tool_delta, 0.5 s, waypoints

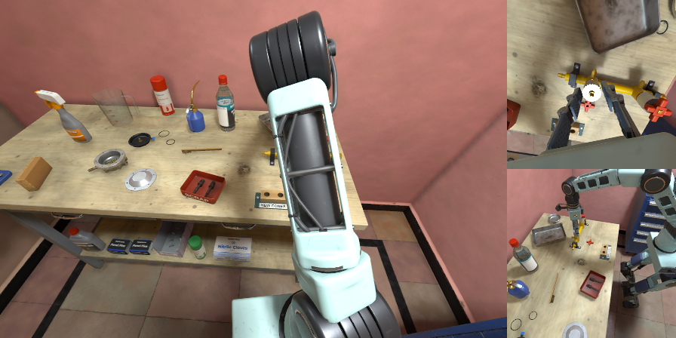R 128 487 608, 0 100 0, 91 0 42, 46. Camera 591, 0 73 68, 100 0 0

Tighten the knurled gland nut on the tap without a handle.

R500500500500500446500
